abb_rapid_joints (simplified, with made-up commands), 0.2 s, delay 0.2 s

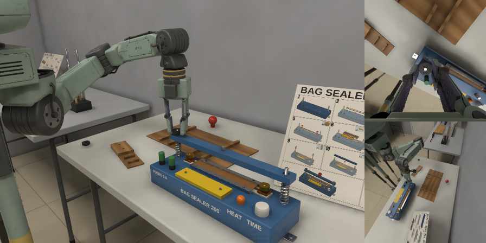R joints -35 103 70 122 -112 -99 58, 555 -185 159, 0 0 -100, 51 -86 0, 29. Torso joints 605. Base. Camera 17 -796 462, 64 69 -33, 73 -69 -4
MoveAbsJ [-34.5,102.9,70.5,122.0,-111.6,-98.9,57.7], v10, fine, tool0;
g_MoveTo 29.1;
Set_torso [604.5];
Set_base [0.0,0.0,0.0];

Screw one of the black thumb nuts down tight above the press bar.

MoveAbsJ [-34.1,102.4,70.2,121.6,-111.4,-99.8,110.4], v10, fine, tool0;
g_MoveTo 20.3;
Set_base [0.1,0.0,0.0];
